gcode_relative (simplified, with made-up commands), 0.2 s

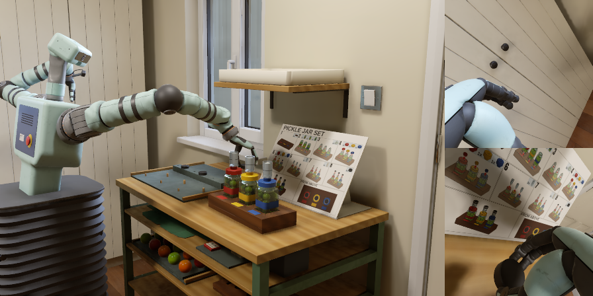R 587 -464 144, 0 0 -100, 65 -76 0, 31, tips 13 18 104, 21 62 105, 5 62 105. L 305 468 346, 0 -1 -100, -41 -91 1, 81, tips 13 10 103, 18 -89 104, 3 -90 105. Base. Camera -506 -1668 525, 62 76 -19, 77 -63 -1

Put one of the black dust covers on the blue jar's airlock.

T1 G91 G1 X-12.5 Y-50.7 Z24.7 A0.3 B-0.1 C-7.5 S16.2
